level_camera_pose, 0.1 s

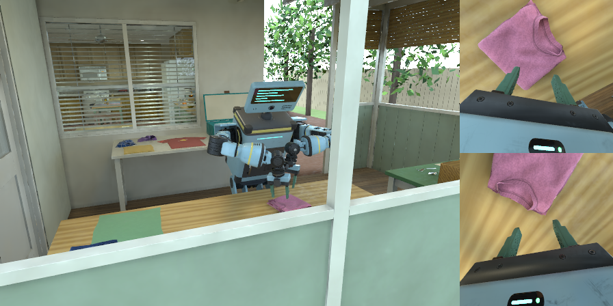R 251 636 1466, 11 99 10, 91 -6 -40, 65. L 310 632 1609, -14 98 -12, -91 -8 40, 65. Base. Camera 1547, 0 26 96, 100 2 0
R563659616511599510591494460065 L578658652486598488409492540065 B500500500

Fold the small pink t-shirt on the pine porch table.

R564659618514598511584494446065 L583658651484598488416493554065
